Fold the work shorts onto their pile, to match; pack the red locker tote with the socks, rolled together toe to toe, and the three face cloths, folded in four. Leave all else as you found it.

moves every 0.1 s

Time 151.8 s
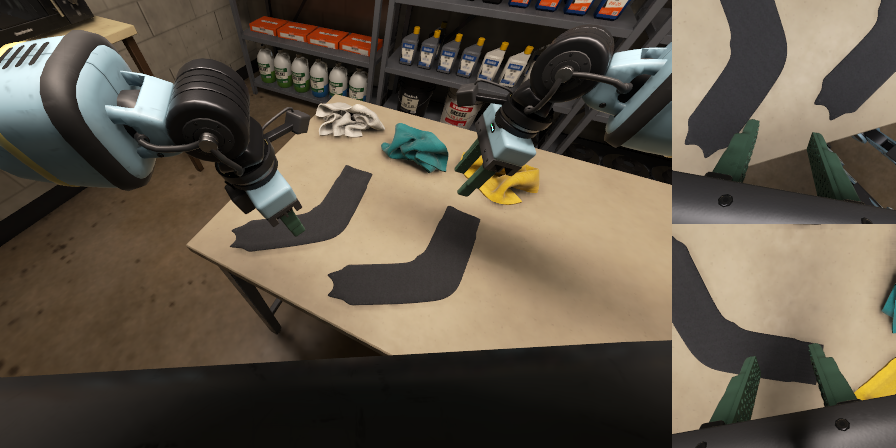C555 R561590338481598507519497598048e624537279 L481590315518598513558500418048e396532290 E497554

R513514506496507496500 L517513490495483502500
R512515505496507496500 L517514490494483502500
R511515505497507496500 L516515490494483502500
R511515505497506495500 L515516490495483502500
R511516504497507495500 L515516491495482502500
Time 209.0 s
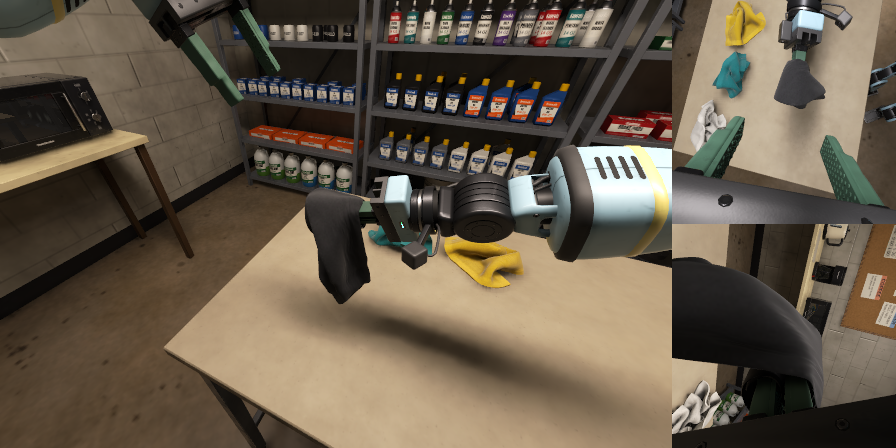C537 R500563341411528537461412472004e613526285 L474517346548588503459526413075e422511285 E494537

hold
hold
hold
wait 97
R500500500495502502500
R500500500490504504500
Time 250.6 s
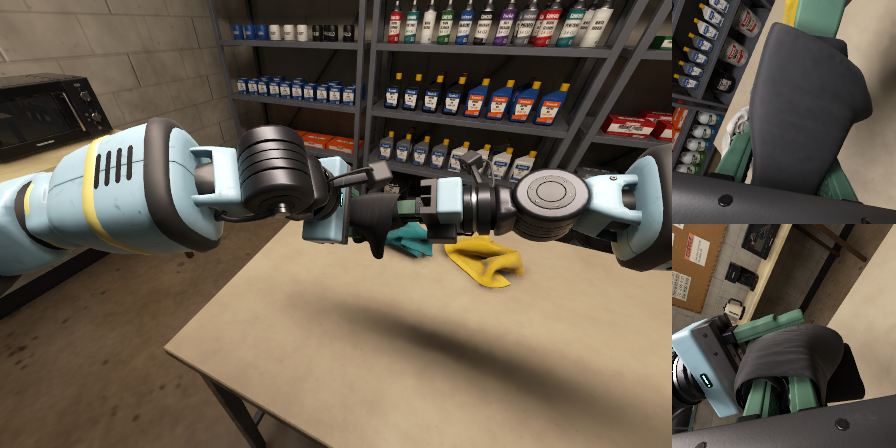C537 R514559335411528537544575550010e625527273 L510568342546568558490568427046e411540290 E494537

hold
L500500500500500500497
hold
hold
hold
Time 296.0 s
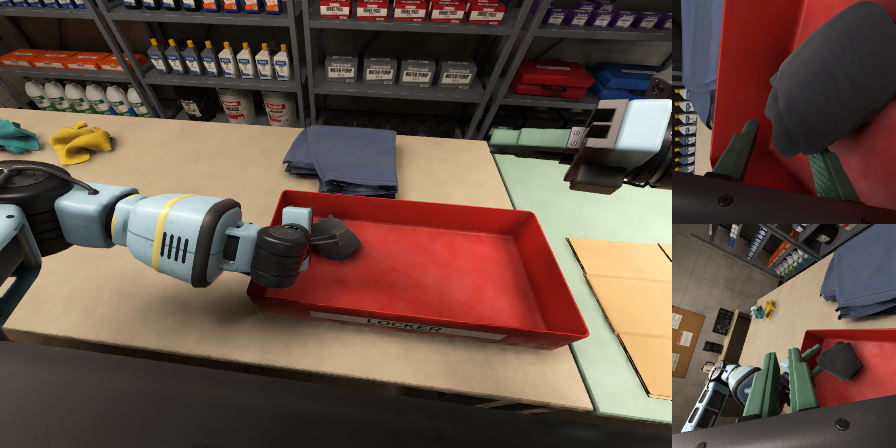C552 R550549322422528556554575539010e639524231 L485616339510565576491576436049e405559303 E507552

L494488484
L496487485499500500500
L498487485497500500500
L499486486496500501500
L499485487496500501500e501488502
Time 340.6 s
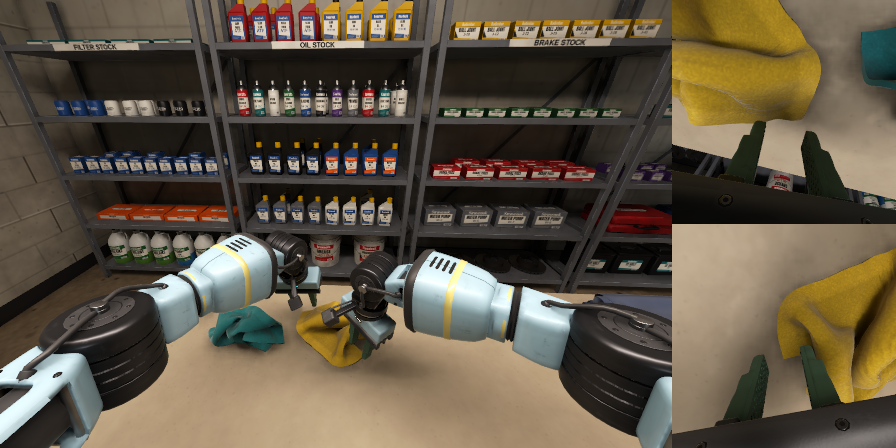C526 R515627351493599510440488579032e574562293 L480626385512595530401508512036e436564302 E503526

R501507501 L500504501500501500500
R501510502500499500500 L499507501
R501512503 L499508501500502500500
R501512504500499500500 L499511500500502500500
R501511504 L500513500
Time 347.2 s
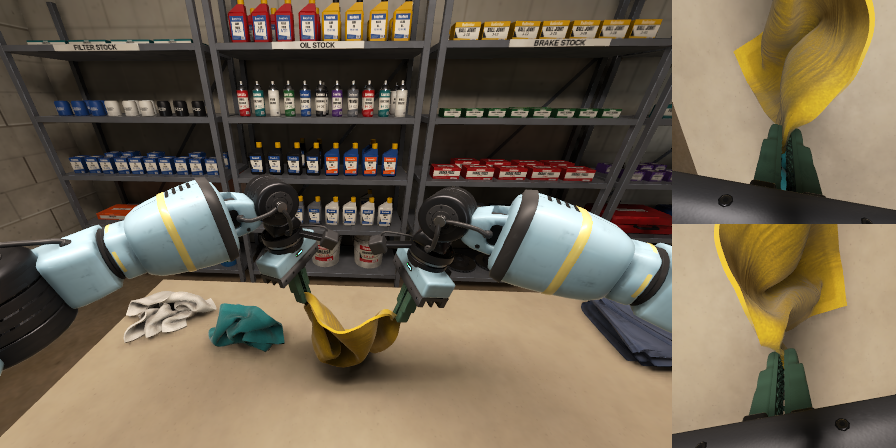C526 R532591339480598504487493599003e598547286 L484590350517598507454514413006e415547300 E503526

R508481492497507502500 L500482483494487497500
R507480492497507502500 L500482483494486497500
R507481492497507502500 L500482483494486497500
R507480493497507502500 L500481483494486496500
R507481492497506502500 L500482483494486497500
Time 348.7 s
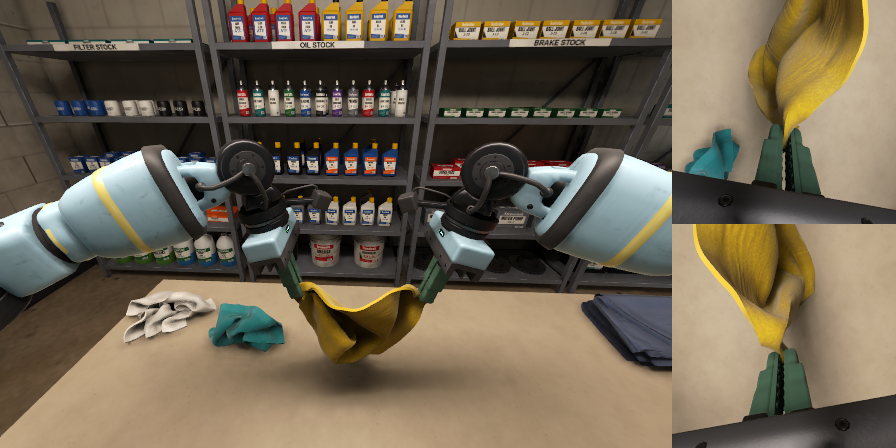C526 R538574332475597502507500600003e606540281 L484575336526597498493500400005e407541297 E503526

L500500500
hold
hold
E500502
E498518
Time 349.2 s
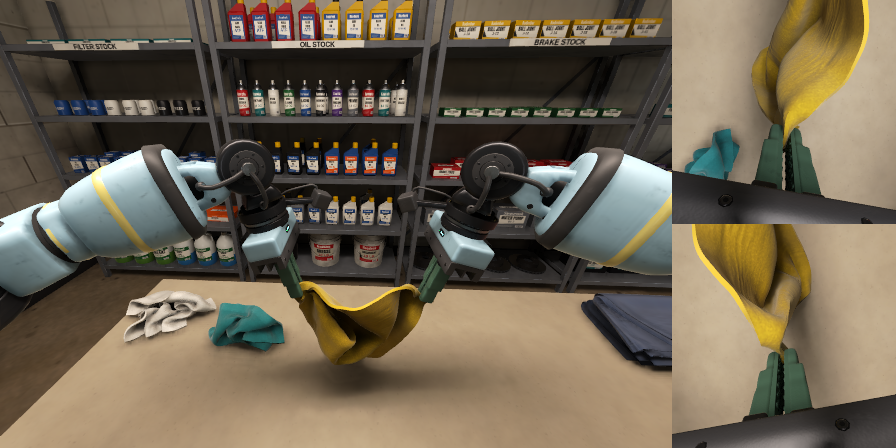C526 R538574332475597502507500600003e606540281 L484575336526597498493500400005e407541297 E503526

E494545
E490569
E489576
E491558
hold
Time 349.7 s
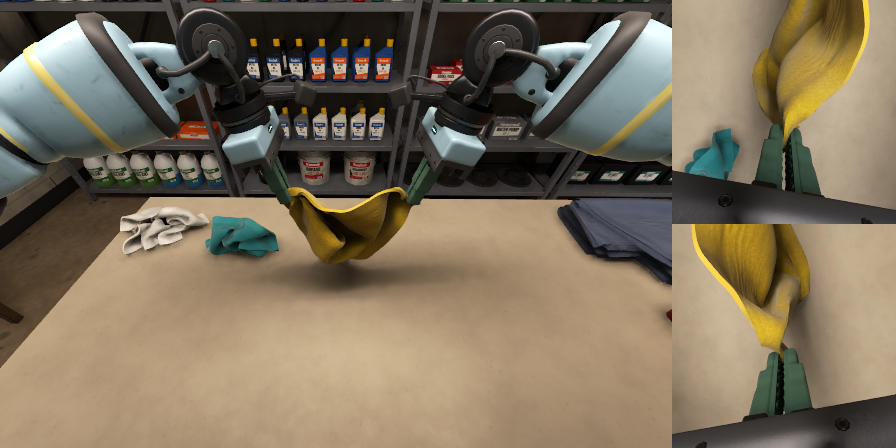C544 R533567336475597501502500600003e603533288 L479567337526597500498500400005e404534295 E500544

hold
hold
hold
hold
hold
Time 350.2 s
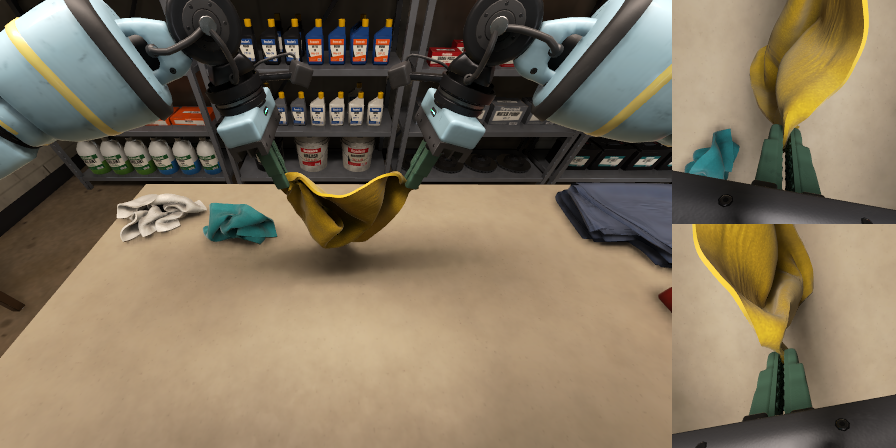C546 R532566337475597501501500600003e603532289 L479567338526597500499500400005e403534295 E500546

hold
hold
hold
hold
hold
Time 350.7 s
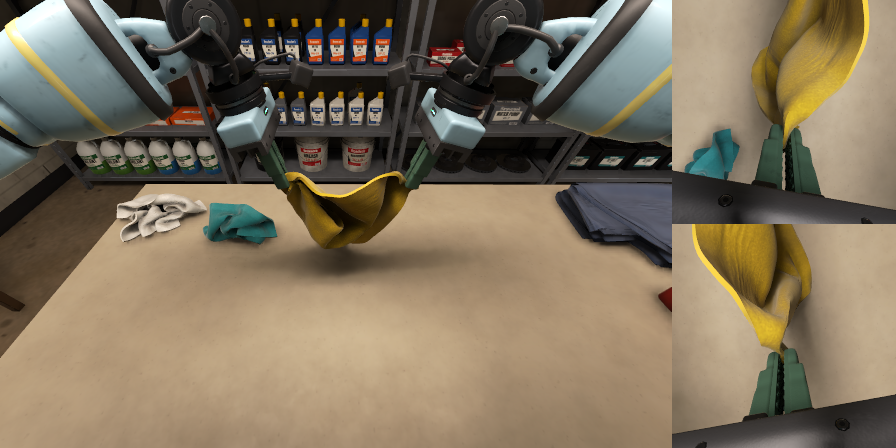C546 R532566337475597501501500600003e603532289 L479567338526597500499500400005e403534295 E500546

hold
hold
hold
hold
hold
hold
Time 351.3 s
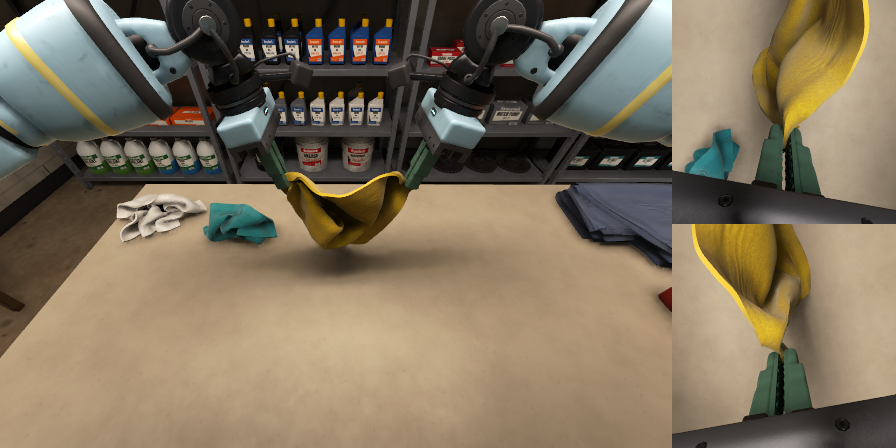C546 R532566337475597501502500600003e603532289 L479567338526597500499500400005e403534295 E500546

R499495500 L501494500
R499490500 L501488499500500499500
R498483499 L501483499500500498500
R497479499 L501480499500499498508
R495474499e493483500 L501481499500499497500
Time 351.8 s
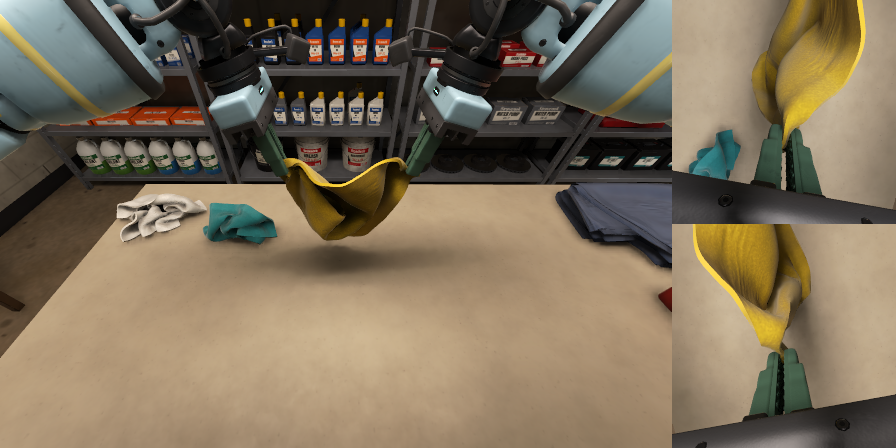C546 R531560337475597501501500600003e601529289 L479560337528596500499500400006e404531295 E500546

R496472498 L500485499500500497515
R495469498 L497490499500500495500
R495469498 L496492499500500494517
R495470498 L493495499500500493500
R496472497 L492496499500500492510
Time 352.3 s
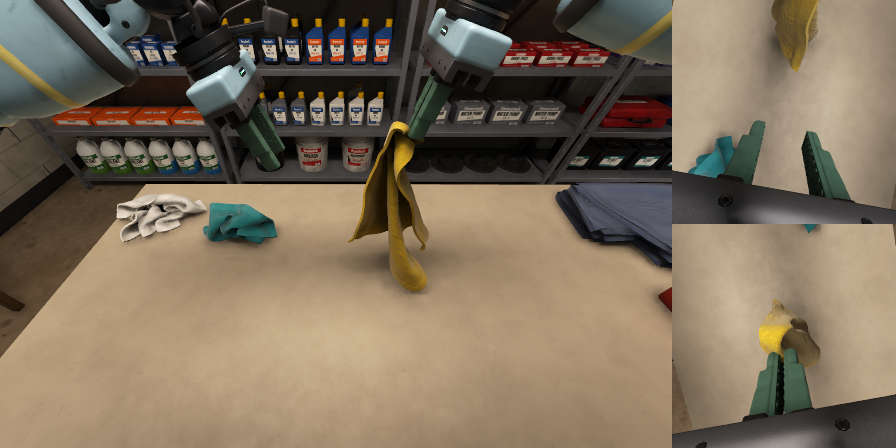C546 R529542335475597501502500600003e596520289 L477554337538593500499500400044e400531293 E500546

R496475498 L492498498500500491500
R496480498 L493499498500500490500
R496483498 L493502499500500488500
R496484499 L493504499500500486500
R497485499 L493507498500500485500
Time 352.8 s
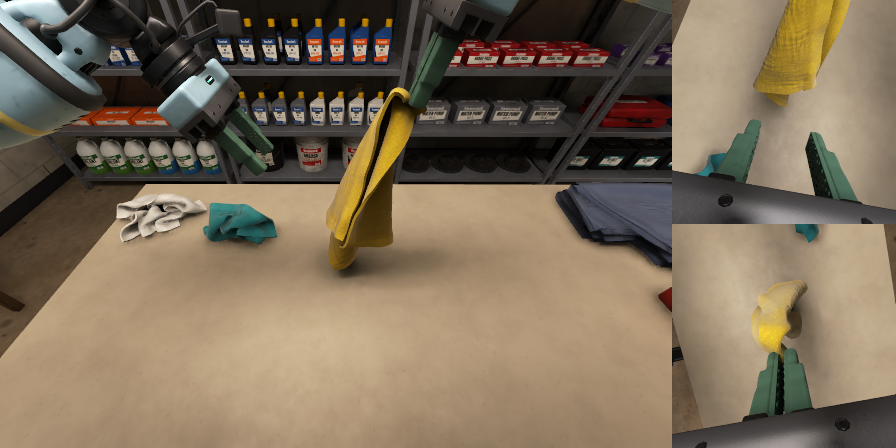C546 R526532334475597501502500600003e592514289 L473555336557582500499500400045e390539288 E500546

R497486498 L493510498500500486500
R497486498 L493512499500501486500e481519486
R497487498 L492514499500501486500
R498489499 L491517498500500486500
R497490499 L491519498499500486500
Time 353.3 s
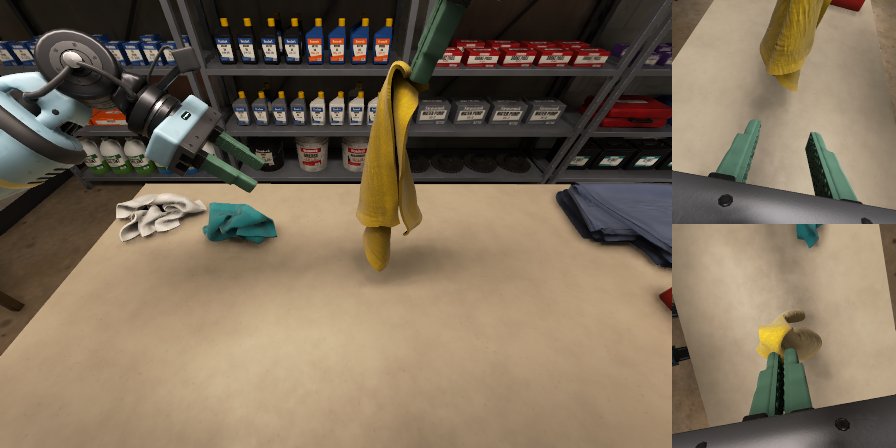C546 R525525333474597501502500600003e589511289 L469563335576565499499500400045e380550280 E500546

R497492499 L491523498499500486500
R498494499 L492524499500500486500
R499496499 L492522499500500487500
R499497499 L493519499500500490500
Re501495497 L494515499500500493500
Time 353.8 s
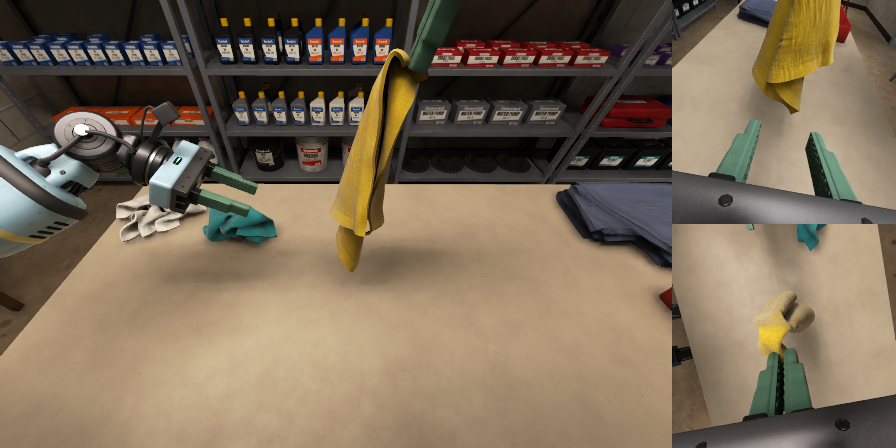C546 R524522333475597501501500600003e587509289 L465574334589546499499500400045e374563272 E500546

L496512499500500495500
L498506500500500497500
L500503500500500499500
R500500500
hold
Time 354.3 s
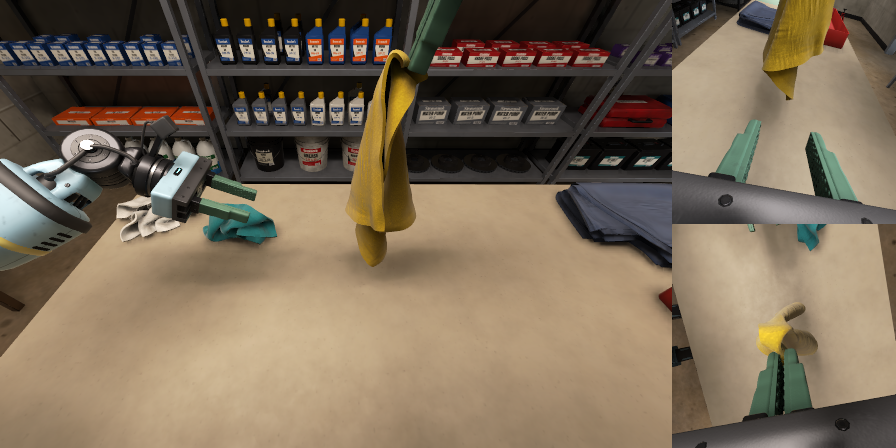C546 R524523333475597501501500600003e587508288 L464576334591542499499500400045e374566270 E500546

hold
hold
hold
hold
hold
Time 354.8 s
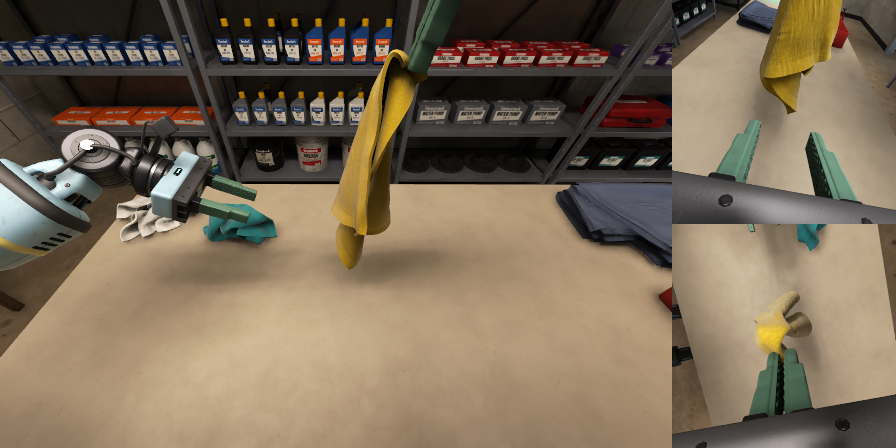C546 R524523333475597501501500600003e587508288 L464577334591543499499500400045e374566270 E500546

hold
hold
hold
hold
hold
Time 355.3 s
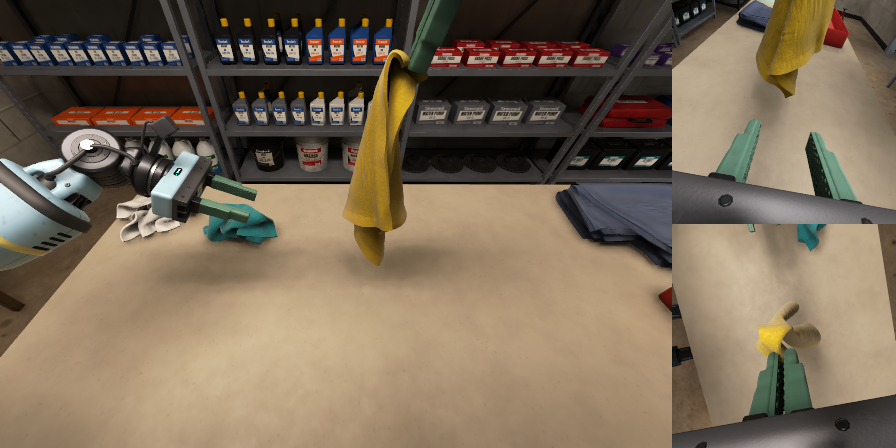C546 R524523333475597501501500600003e587508288 L464576334590543499499500400045e374566270 E500546

hold
hold
hold
hold
hold
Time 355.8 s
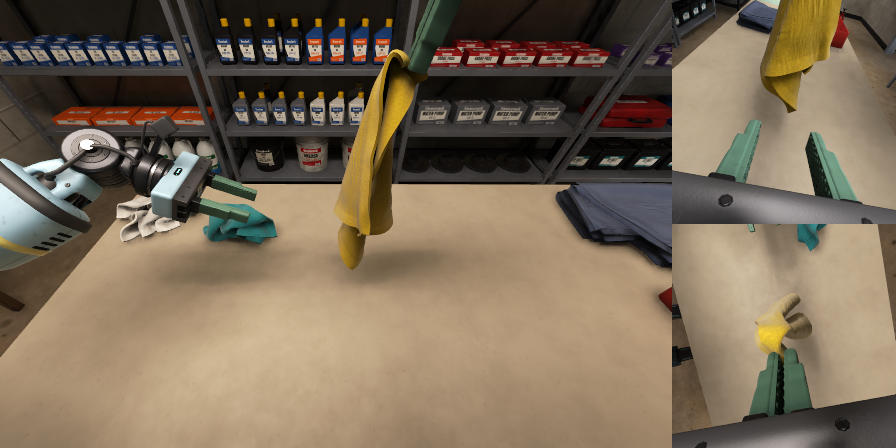C546 R524523333475597501501500600003e587508288 L464576334590543499499500400045e374566270 E500546

hold
hold
hold
hold
hold
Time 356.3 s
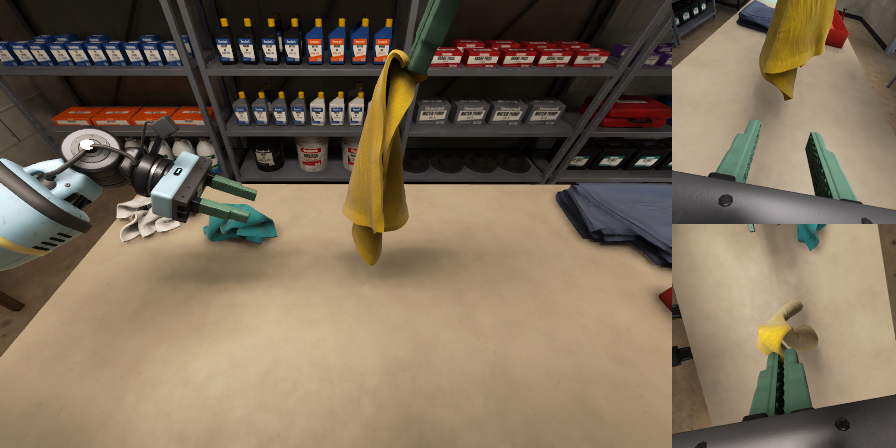C546 R524523333475597501501500600003e587508288 L464576334590543499499500400045e374566270 E500546

hold
hold
hold
hold
hold
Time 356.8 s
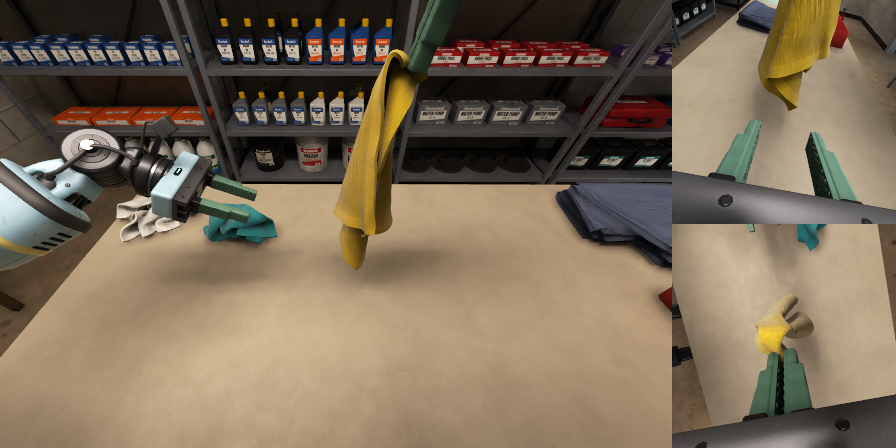C546 R524523333475597501501500600003e587508288 L464576334590543499499500400045e374566270 E500546

hold
hold
hold
hold
hold
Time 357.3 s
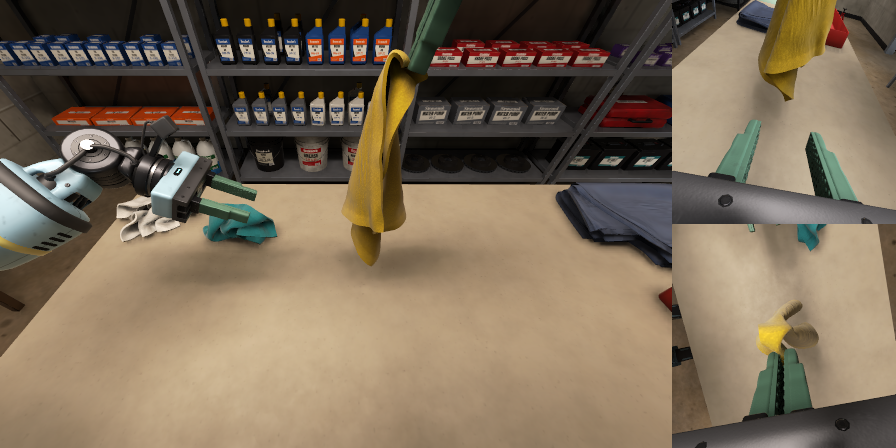C546 R524523333475597501501500600003e587508288 L464576334590543499499500400045e374566270 E500546

hold
hold
hold
hold
hold
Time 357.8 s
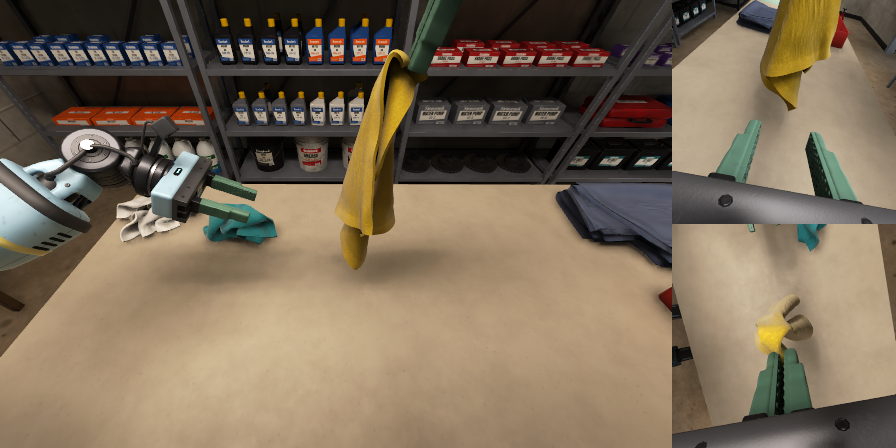C546 R524523333475597501501500600003e587508288 L464576334590543499499500400045e374566270 E500546

hold
hold
hold
hold
hold
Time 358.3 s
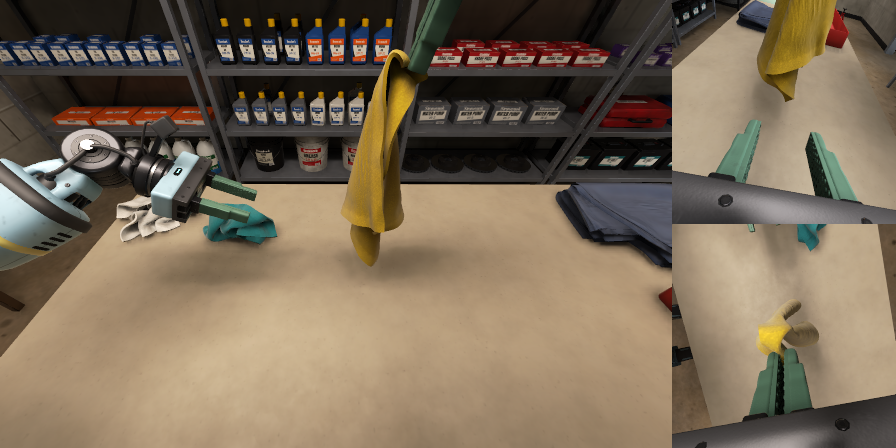C546 R524523333475597501501500600003e587508288 L464576334590543499499500400045e374566270 E500546

hold
hold
hold
hold
hold
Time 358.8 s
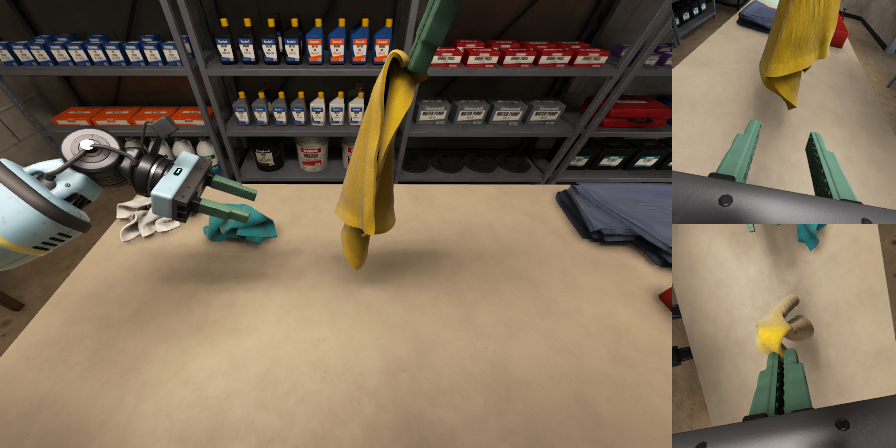C546 R524523333475597501501500600003e587508288 L464576334590543499499500400045e374566270 E500546

hold
hold
hold
hold
hold
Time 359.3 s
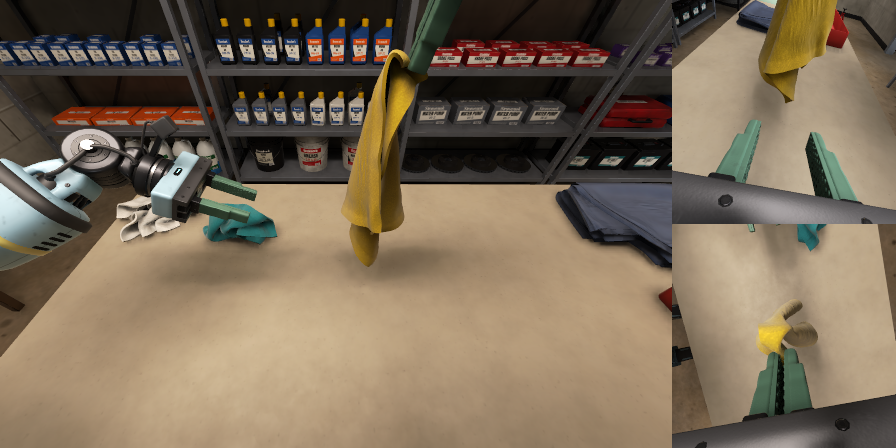C546 R524523333475597501501500600003e587508288 L464576334590543499499500400045e374566270 E500546

hold
hold
hold
hold
hold
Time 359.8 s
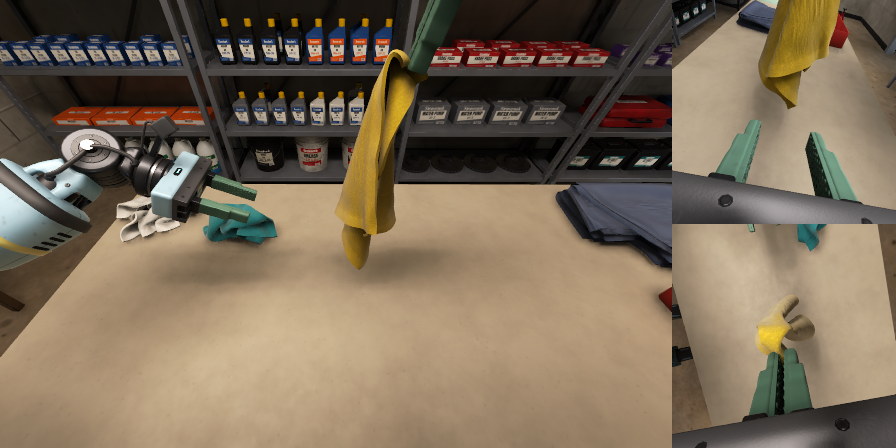C546 R524523333475597501501500600003e587508288 L464576334590543499499500400045e374566270 E500546

hold
hold
hold
hold
hold
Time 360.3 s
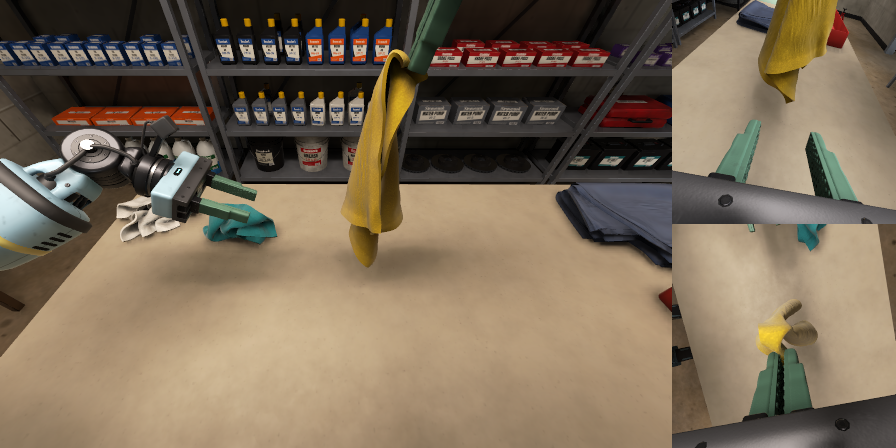C546 R524523333475597501501500600003e587508288 L464576334590543499499500400045e374566270 E500546

hold
hold
hold
hold
hold
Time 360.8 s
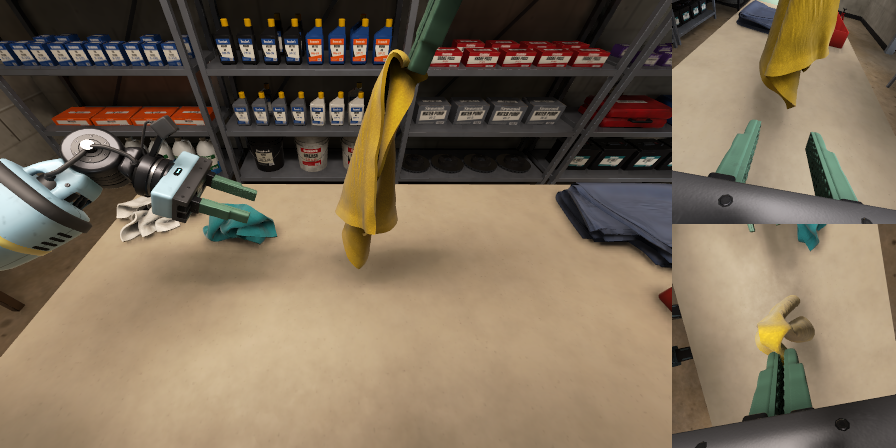C546 R524523333475597501501500600003e587508288 L464576334590543499499500400045e374566270 E500546

hold
hold
hold
hold
hold
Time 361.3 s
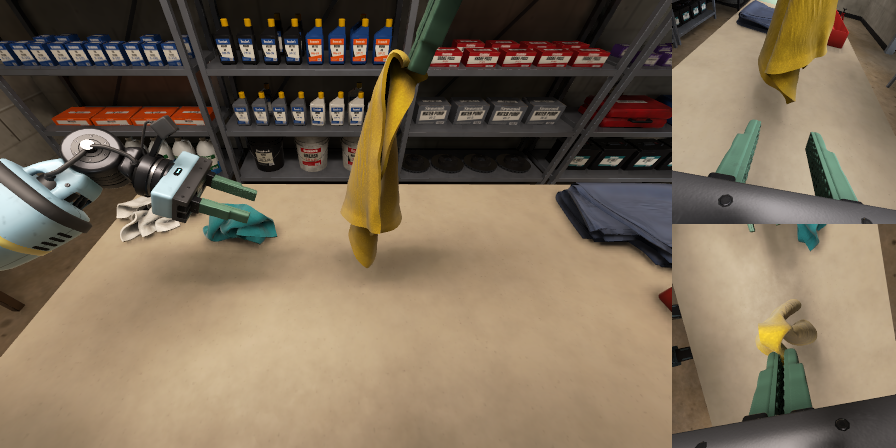C546 R524523333475597501501500600003e587508288 L464576334590543499499500400045e374566270 E500546

hold
hold
hold
hold
hold
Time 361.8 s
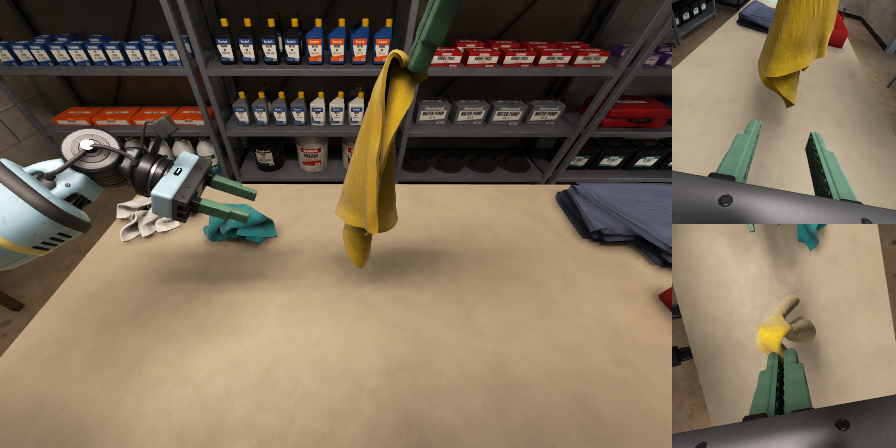C546 R524523333475597501501500600003e587508288 L464576334590543499499500400045e374566270 E500546

hold
hold
hold
hold
R500500500500502500500 L500500500500499499500
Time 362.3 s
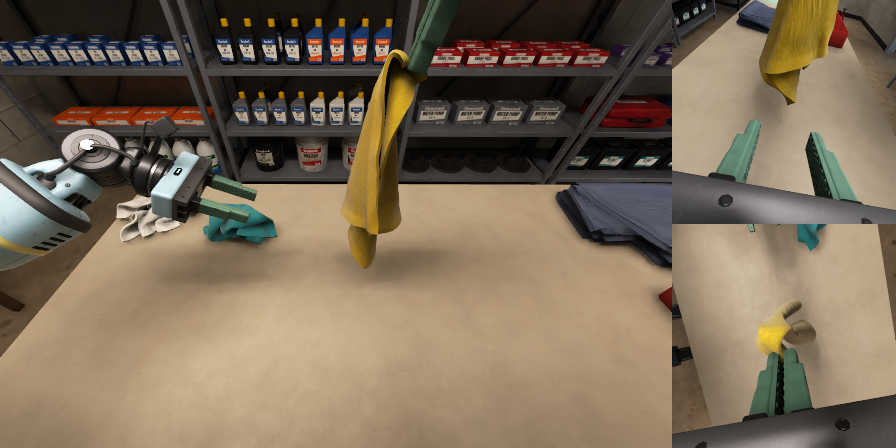C546 R524523333475597501502500600003e587508288 L464576334591542499499500400045e374566270 E500546

R499500500500504500500 L500500500500498499500
R499500500500507501500 L500501499500497499500
R499500500500509501500 L500502499500496498503
R500501501500511500500 L501502499501495498500
R499502501500511500500e502494497 L502502500501494498500
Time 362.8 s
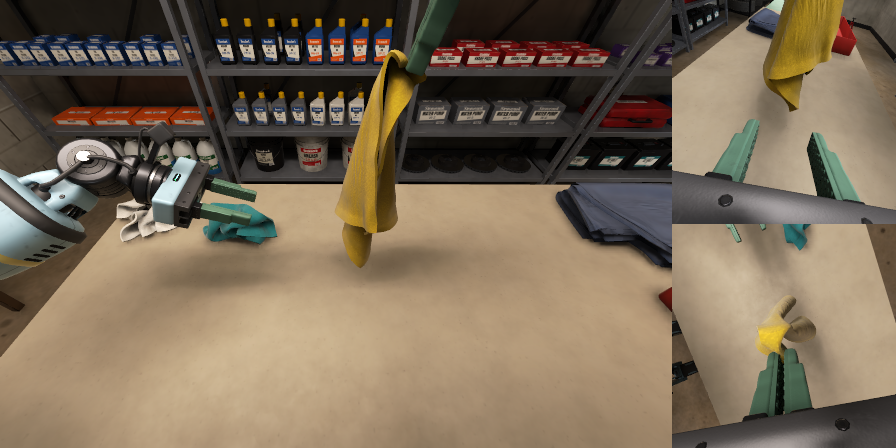C546 R524523333475597505517500599003e588508288 L465577334592540506506501400048e372566267 E500546

R498502501500512500500 L502502500500494498500
R499502500500512500500 L503503499500495497500
R499503501500512500500 L504502499501495497500
R499504501500512500500 L504503499501494498503
R499504501500512500500 L504503499500494498500
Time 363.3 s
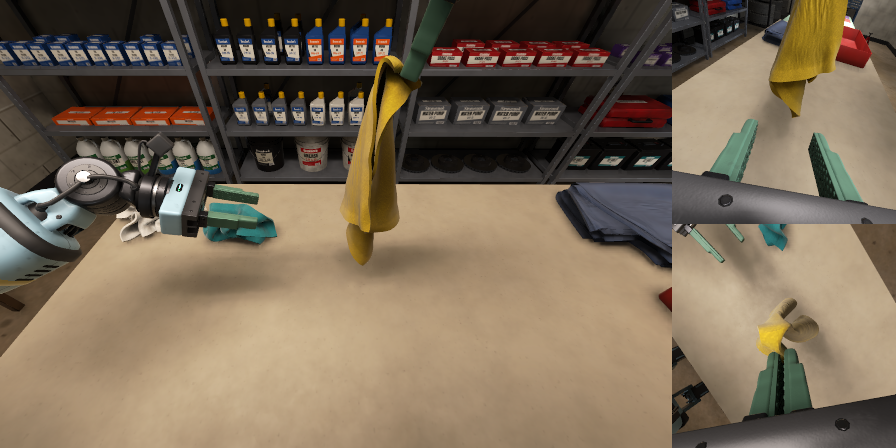C546 R523525334476597510537500593003e590506286 L466579333592536516517501401051e369567263 E500546

R499504501500511500500 L504504499500494498500
R499504501500511500500 L504504499500494498500
R498505501500512500500 L505504499501495498500
R498505501500512501500 L505504499501495497500
R499505501500512501500 L505504499500494497503
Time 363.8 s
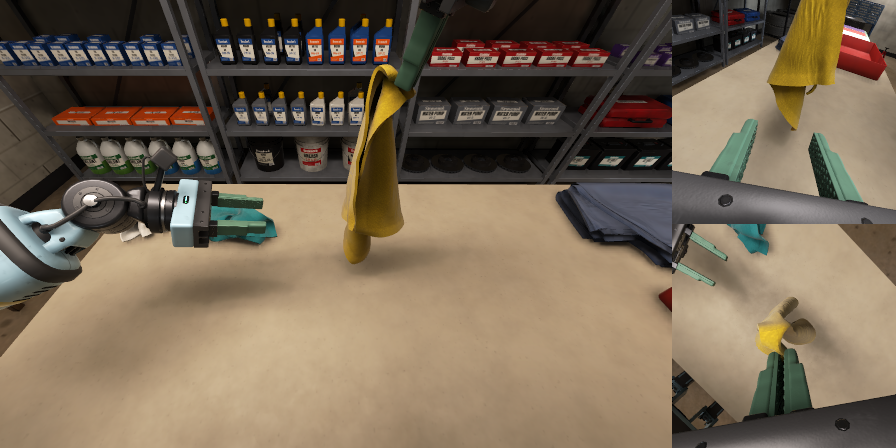C546 R522527334478596515556500583003e591506286 L469581333591531526527501404051e368568261 E500546

R499505501500512500500 L505504499500494498500
R499505501500512500500 L506503499500495498500
R498506501500511500500 L506504499500495498500
R499506501500511500500 L505504500501494498500
R499506501500512500500 L506504500501493498500
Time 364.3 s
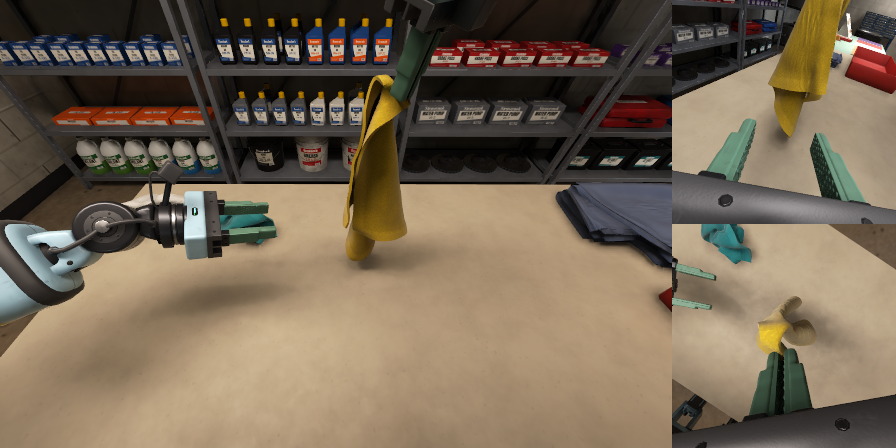C546 R521530335482597519571500571003e591505285 L472583332590528534536500407054e367569259 E500546

R499506501500512500500 L507505500501493498503
R498508501500512500500 L507505500501493498500
R498509502500512500500 L508505500501494497500
R499509502500511500500 L508505500502494498500
R499509501500509500500 L509505500501495498500
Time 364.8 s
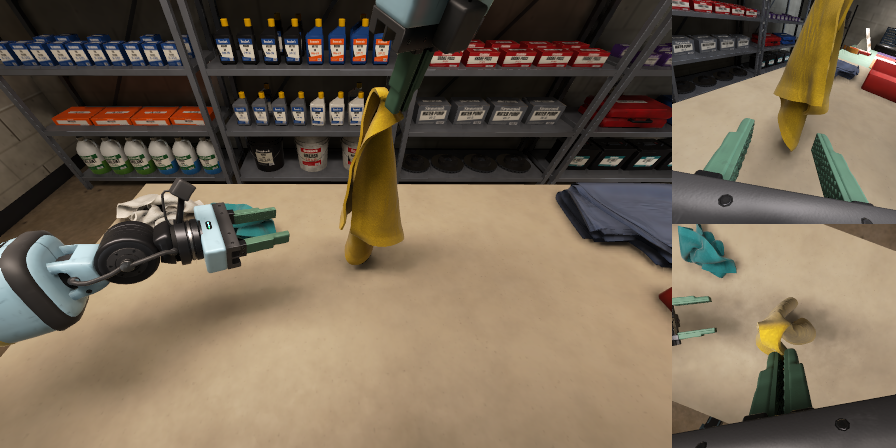C546 R521535336487597522585500552003e590505285 L476585332585523547548501412057e367566260 E500546

R499510501500509500500 L510503499501496498500
R499511501500511500500 L512505499501495498500
R498512501500512500500 L511506501502493498500e514539494
R498513501500512500500 L510506503502492498500
R499514501500511500500 L511506502502493498503
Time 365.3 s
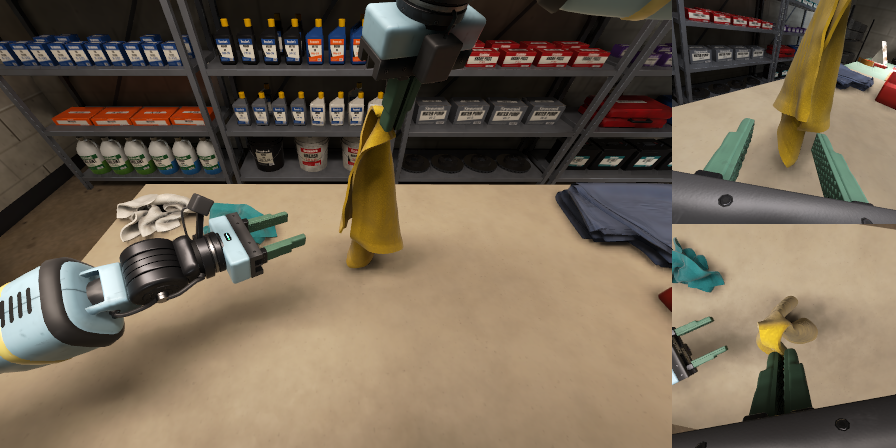C546 R520541336491597525594500534003e590506286 L482588332581518556557501418058e373581259 E500546

R499514501500511500500 L513507501501493497500
R498513501500511500500 L513506502501493497500
R498512501500510500500e496499501 L511506502501494498500
R499510501500508500500e497498500 L508505501501496499500e519525492
R499507501500506500500 L506503500501497499500e516521492
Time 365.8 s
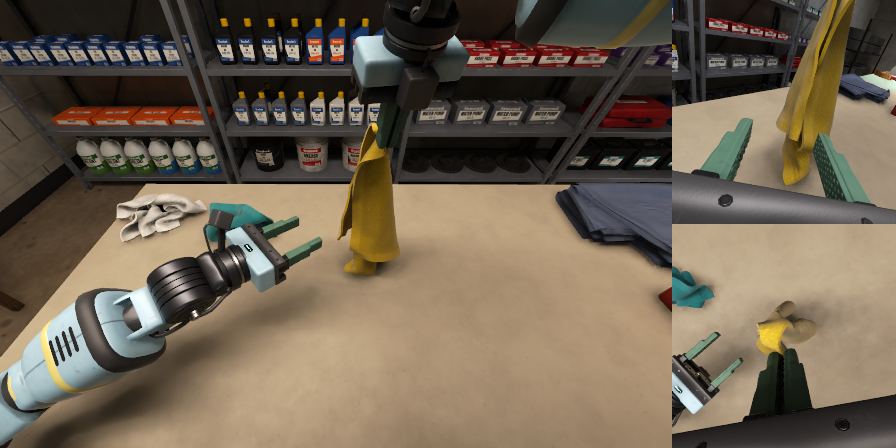C546 R519547337495597526598500519003e588506287 L488591333576515564564500423060e384599254 E500546

R499504500 L504502500e512514494
R500502500500502500500 L502501500500499500500e506506497
L500500500500499500500e502502499
hold
L500500500
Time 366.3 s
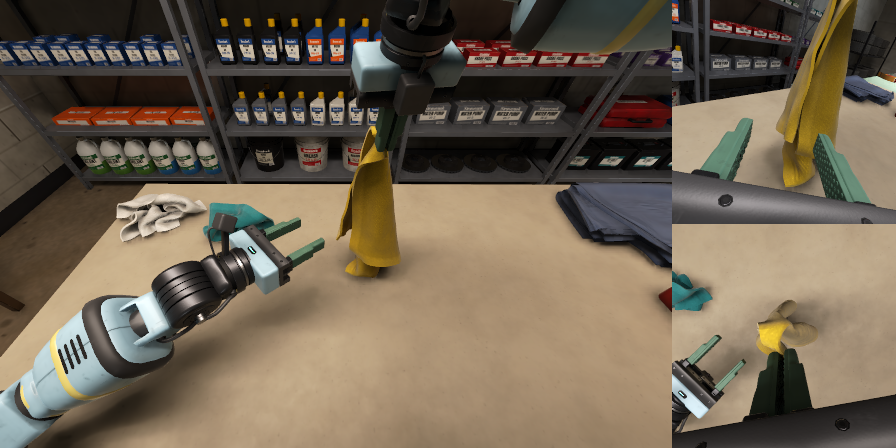C546 R519549337496597526599500516003e588506287 L489591333574514565566500425060e387603253 E500546

hold
hold
hold
hold
hold
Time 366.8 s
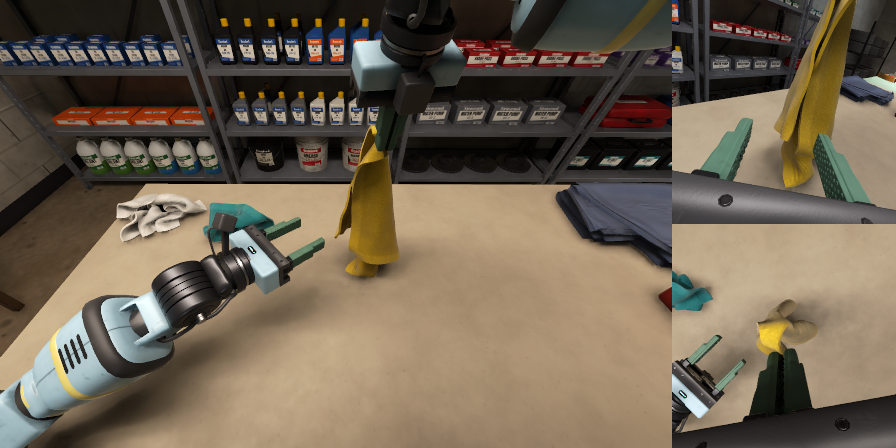C546 R519549337496597526599500516003e588506287 L489591333574514565566500425060e387603253 E500546

hold
hold
hold
hold
hold
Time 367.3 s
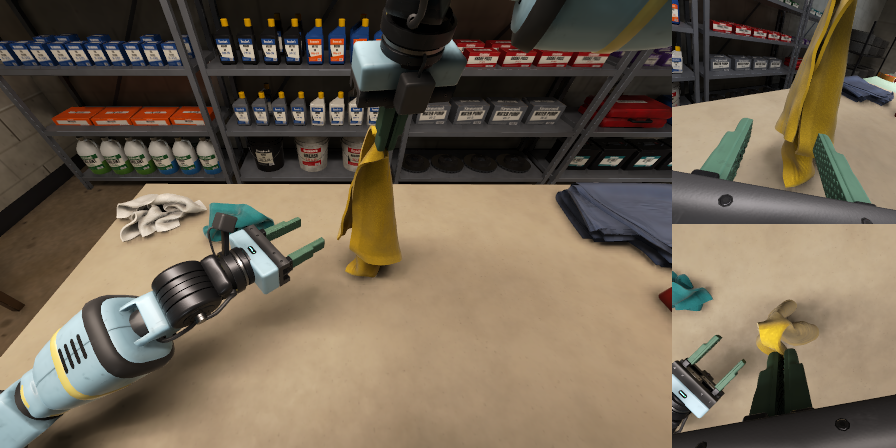C546 R519549337496597526599500516003e588506287 L489591333574514565566500425060e387603253 E500546

hold
hold
hold
hold
hold
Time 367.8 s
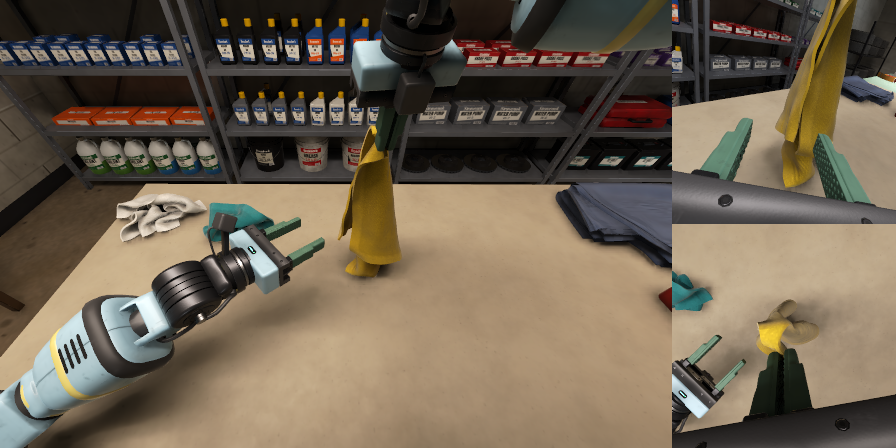C546 R519549337496597526599500516003e588506287 L489591333574514565566500425060e387603253 E500546

hold
hold
hold
L502502501500500500496
L504505501500499500488e509508498
L507508502499499501500e514513496
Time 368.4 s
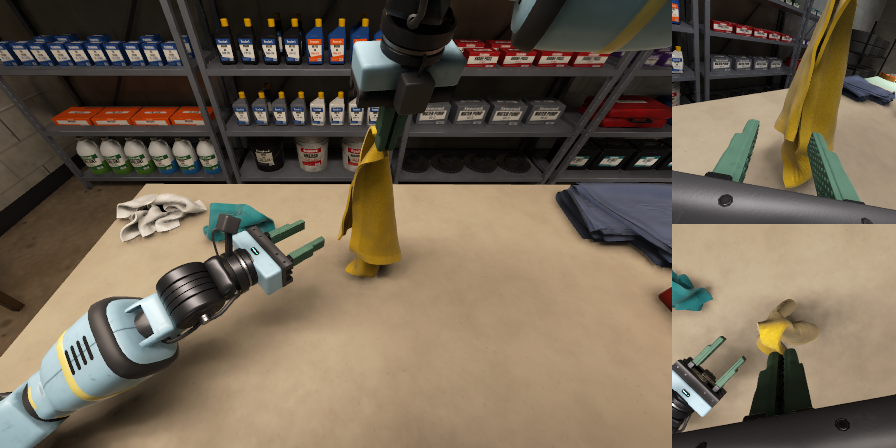C546 R519549337496597526599500516003e588506287 L490593333574514566567500425048e389604252 E500546

L508510503499498501491e517515496
L510511505499498501500e521516496
L511511506499498501493e524518495
L511509507499498501500e526517496
L510508507499498501500e525515497
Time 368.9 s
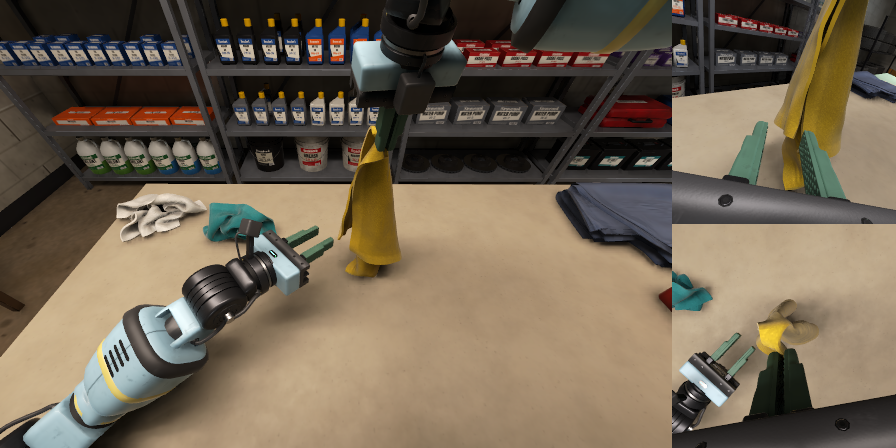C546 R519549337496597526599500516003e588506287 L495598336571517568569500428032e400613250 E500546

R500499500 L511506508e520509501
L500501500500500500500
R500500500
hold
hold
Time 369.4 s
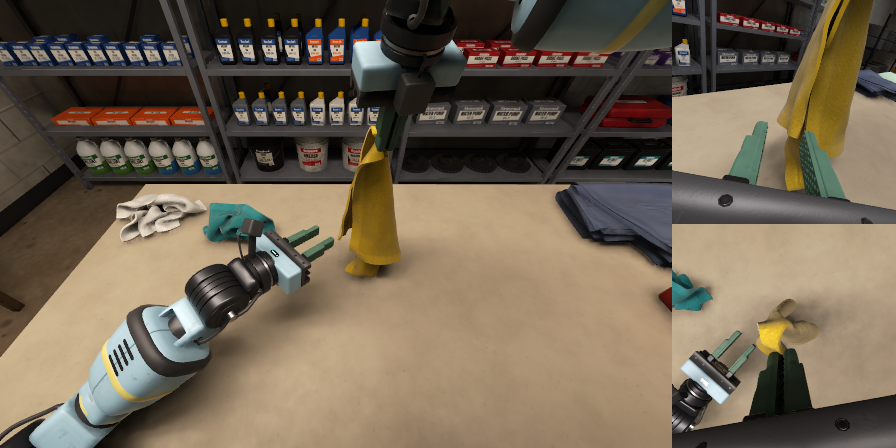C546 R519549337496597526599500516003e588506287 L495598336571517568569501428032e401613250 E500546

hold
L500500500
Le495496504
Le491492506
Le490491507
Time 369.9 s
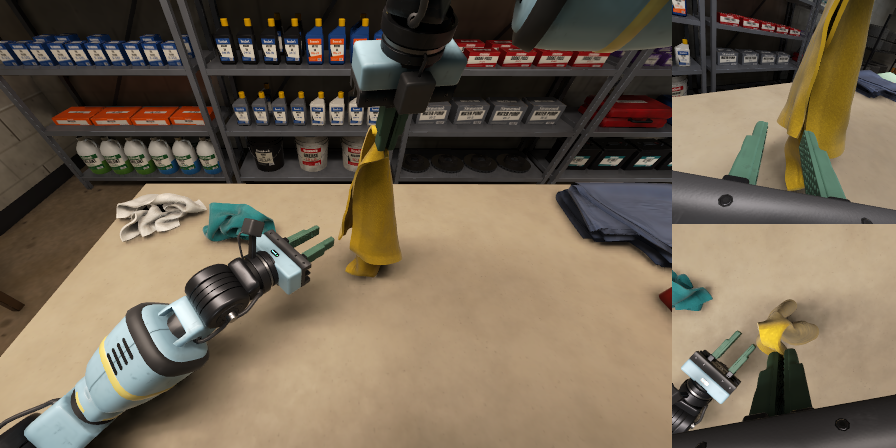C546 R519548337496597526599500516003e588506287 L495598336571517568569500428032e400612251 E500546

R500500500
hold
hold
hold
hold
hold
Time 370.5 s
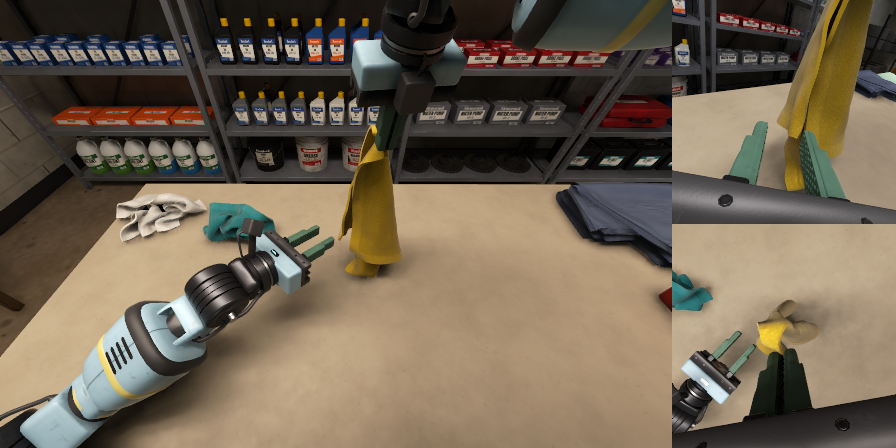C546 R519548337496597526599500516003e588506287 L495598336571517568569500428032e398611252 E500546

Le495495504
Le490489508
Le488487510
Le491490508
hold
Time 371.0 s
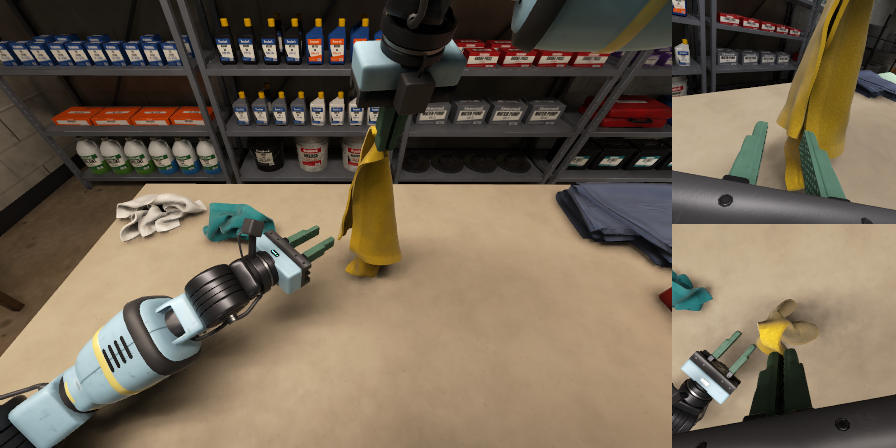C546 R519549337496597526599500516003e588506287 L495598336571517568569500428032e394606256 E500546

hold
hold
hold
L501500500499501501500
L501500501499502502500
L501500501498503502500e497494507
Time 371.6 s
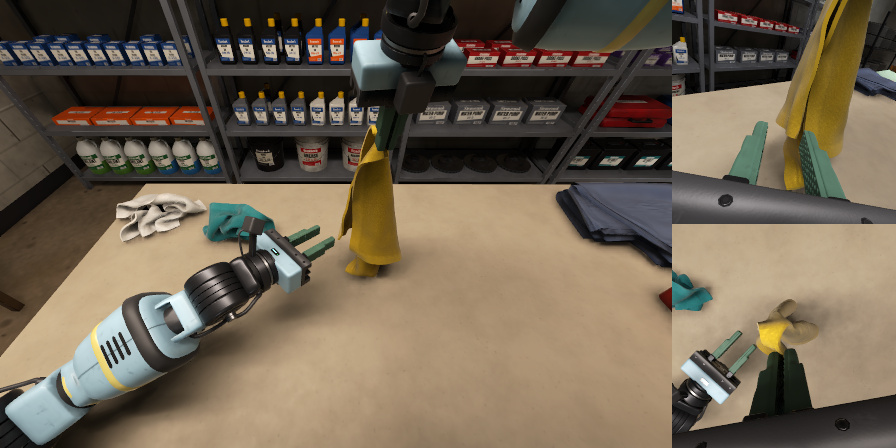C546 R519548337496597526599500516003e588506287 L495598336572519567568501427032e393605258 E500546

L501500501497504503500
L502499502497505504500
L502499502497506504500
L502500501497506504500
L501500501497506504500
